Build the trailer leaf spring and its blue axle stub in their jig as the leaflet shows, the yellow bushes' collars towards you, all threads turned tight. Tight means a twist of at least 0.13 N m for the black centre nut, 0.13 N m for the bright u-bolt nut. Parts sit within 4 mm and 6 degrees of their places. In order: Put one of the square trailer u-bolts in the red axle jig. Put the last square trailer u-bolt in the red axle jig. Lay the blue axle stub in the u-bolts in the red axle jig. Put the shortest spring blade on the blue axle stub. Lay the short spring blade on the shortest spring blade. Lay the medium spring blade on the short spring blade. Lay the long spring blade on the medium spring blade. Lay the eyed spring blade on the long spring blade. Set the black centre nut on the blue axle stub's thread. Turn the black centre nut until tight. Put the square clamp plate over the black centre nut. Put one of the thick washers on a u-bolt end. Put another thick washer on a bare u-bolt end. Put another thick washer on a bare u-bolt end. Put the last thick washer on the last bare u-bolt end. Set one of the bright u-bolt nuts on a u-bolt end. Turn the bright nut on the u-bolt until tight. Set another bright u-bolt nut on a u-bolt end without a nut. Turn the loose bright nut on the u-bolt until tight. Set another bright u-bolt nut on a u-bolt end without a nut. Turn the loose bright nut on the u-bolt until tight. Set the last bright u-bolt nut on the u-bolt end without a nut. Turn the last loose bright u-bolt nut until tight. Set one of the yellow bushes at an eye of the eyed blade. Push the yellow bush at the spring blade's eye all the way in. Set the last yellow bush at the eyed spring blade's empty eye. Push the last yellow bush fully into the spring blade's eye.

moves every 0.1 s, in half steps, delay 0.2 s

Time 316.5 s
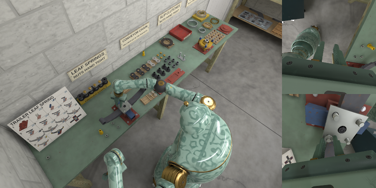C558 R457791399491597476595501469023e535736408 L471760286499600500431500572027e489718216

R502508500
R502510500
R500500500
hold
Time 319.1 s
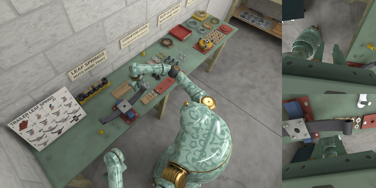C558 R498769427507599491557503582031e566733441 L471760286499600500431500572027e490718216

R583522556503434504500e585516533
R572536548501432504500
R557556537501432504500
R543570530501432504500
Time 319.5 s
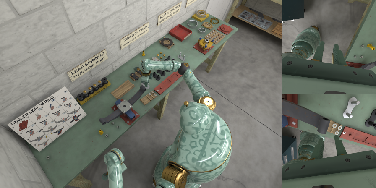C558 R516772439506600497513502599031e584738449 L471760286499600500431499572027e490718216

R526586519499434506500
R515596511497434507500
R507600503497438505500
R502592500499446504500
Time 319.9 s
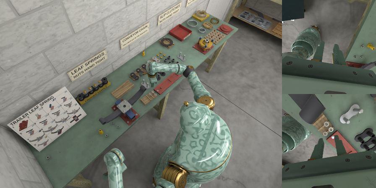C558 R523788445501600499465501594031e593754449 L471760286499600500431499572027e490718216

R502568498500466502500
R502542500500484502500
R500520500
hold
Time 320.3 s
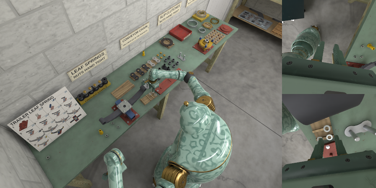C558 R524805445499600499437500578031e595764447 L471760286499600500431500572027e490718216

hold
hold
R494506489
R486516482500502500500e484518491
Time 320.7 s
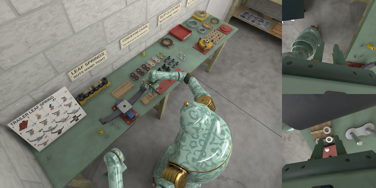C558 R523807445498600499436500577031e596764446 L471760286499600500431500572027e489718216

R486528482
R492534489
R497530495
R500522498
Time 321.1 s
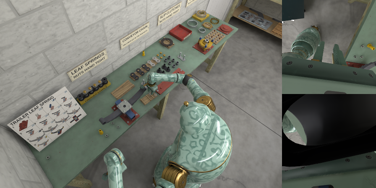C558 R521812443499600499437500578031e593768444 L471760286499600500431500572027e489718216

hold
R500502500
hold
R502500500500500500469
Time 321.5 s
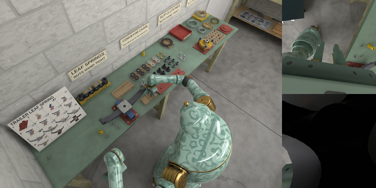C558 R521815442498600499437500578031e593770444 L471760286499600500431500572027e489718216

hold
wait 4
R503496495
R507494492
R509494492
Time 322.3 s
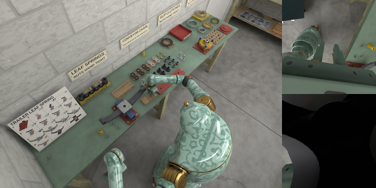C558 R521815442498600499437500578023e593770444 L471760286499600500431500572027e489718216

R509496492
hold
hold
R502500498
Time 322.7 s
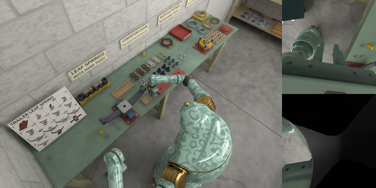C558 R522814441498600499437500578023e595769444 L471760286499600500431500572027e489718216

hold
hold
Re502482508
Re501464514
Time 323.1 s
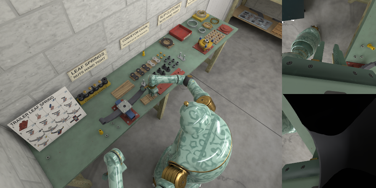C558 R522814440499600499437500578023e595769444 L471760286499600500431500572027e489718216

Re502454518
Re501454516
Re499454515
Re498454511
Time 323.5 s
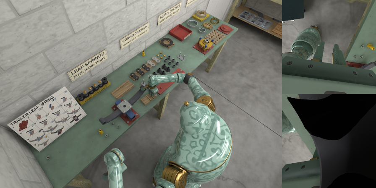C558 R522814440499600499437500578023e595761447 L471760286499600500431500572027e489718216

Re496456509
hold
R502498502e499484504
hold
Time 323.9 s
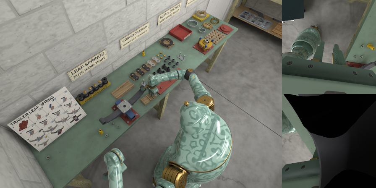C558 R522814440499600499437500578023e595753449 L471760286499600500431499572027e489718216

hold
hold
R500482498
R500462498
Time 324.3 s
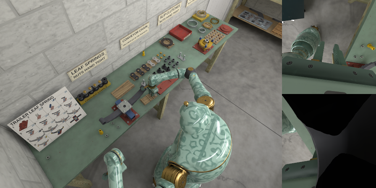C558 R522814441498600499437500578023e595752450 L471760286499600500431500572027e489718216

R500432500
R500410500
R500396498
R495396497
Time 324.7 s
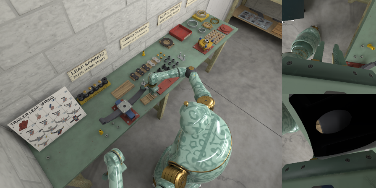C558 R522804440498600499437500578023e595746450 L471760286499600500431500572027e489718216

R483398489
R467406480
R447422470
R431442462
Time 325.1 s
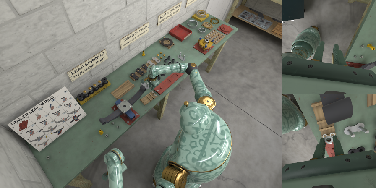C558 R520783439498600499437500578023e590737450 L471760286499600500431500572027e489718216

R417466454
R412482449
R409494448
R409498448
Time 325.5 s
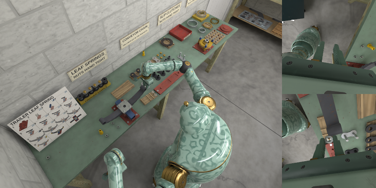C558 R505772430499600498437501578023e573731444 L471760286499600500431500572027e489718216

R408502450
R408502450
R410510450
R414520451
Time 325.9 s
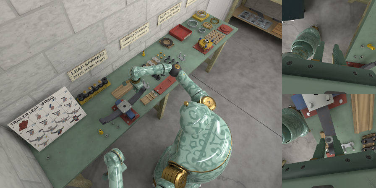C558 R486771420500600498437501578023e554729432 L471760286499600500431500572027e489718216

R435542463
R456560477
R479556490
R493538497
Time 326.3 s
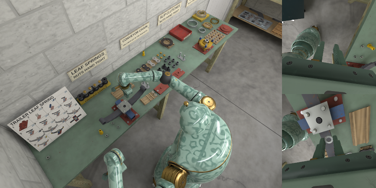C558 R471777410499600498437501578023e541734419 L471760286499600500431500572027e489718216

R500518500
hold
hold
hold
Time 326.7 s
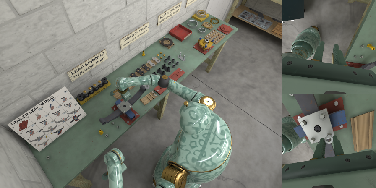C558 R469784410499600498437500578023e541737419 L471760286499600500431500572027e489718216

R502502500
R500504500
R500506500
R500508500
R500510502
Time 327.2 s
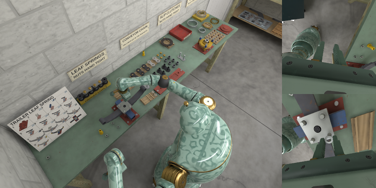C558 R469785410499600498437500578023e541737419 L471760286499600500431500572027e489718216

R500510502
R500510500
R502510500
R502510500
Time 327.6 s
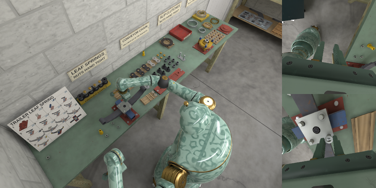C558 R468787410499600498437500578023e541739419 L471760286499600500431500572027e489718216

R502508500
R500508500
R500510500
R500510500
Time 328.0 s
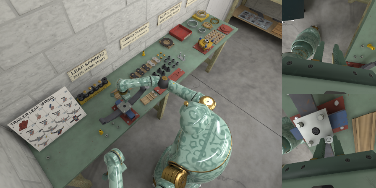C558 R468789410499600498437500578023e541740419 L471760286499600500431500572027e489718216

R502510500
R502510500
R502510500
R500508500
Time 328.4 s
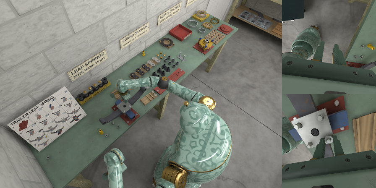C558 R468791410499600498437500578023e541741419 L471760286499600500431500572027e489718216

R500506500
R500508500
R500500500
hold
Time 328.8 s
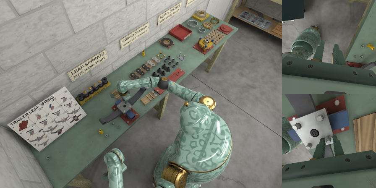C558 R468792410498600499437500578023e541742419 L471760286499600500431499572027e489718216

hold
hold
hold
hold
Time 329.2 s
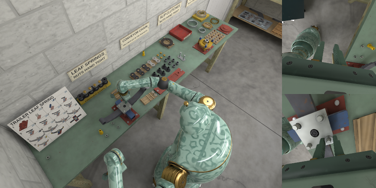C558 R468792410499600499437500578023e541742419 L471760286499600500431500572027e489718216

R500498500500500500510
R502494500500500500508
R502478500
R502458500500498500500
R506428501500488500500
R516412507500476500497
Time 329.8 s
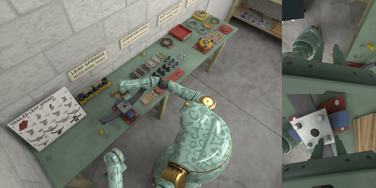C558 R468790410499600499437500578031e541739419 L471760286499600500431500572027e489718216

R547430521500468500500
R579464534500468500500
R599488544500468500500
R604498548500470498500
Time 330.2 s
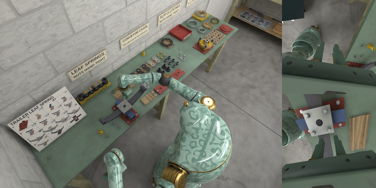C558 R475775413498600499424499565028e548733427 L471760286499600500431499572027e489718216

R604500546500470498500
R603500544500470498500
R606502545500470498500
R606504545500470498500
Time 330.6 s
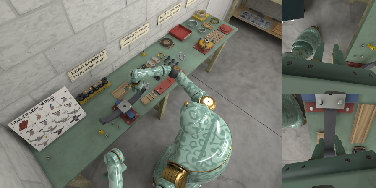C558 R496774422498600499412498547028e568735442 L471760286499600500431500572027e489718216

R604508546500468498500
R601516544500466498500
R592534540500464498500
R579556534500464498500
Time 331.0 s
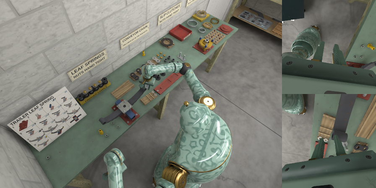C558 R517775432498600499404498526028e589739450 L471760286499600500431500572027e489718216

R559580526500464498500
R541594518500464498500
R520596508500468498500
R509590502500474500500
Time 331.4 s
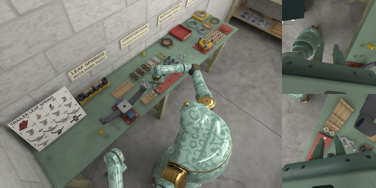C558 R531789439498600499400498500028e603747451 L471760286499600500431499572027e489718216

R502568500500484500500
R502542500
R500518500502498500500
hold
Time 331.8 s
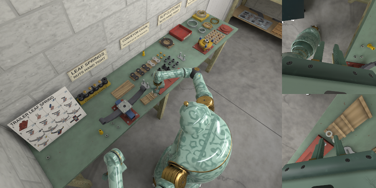C558 R533805440499600499401499484028e605754450 L471760286499600500431500572027e489718216

hold
hold
R502506498500494500500
R503516495498490500500
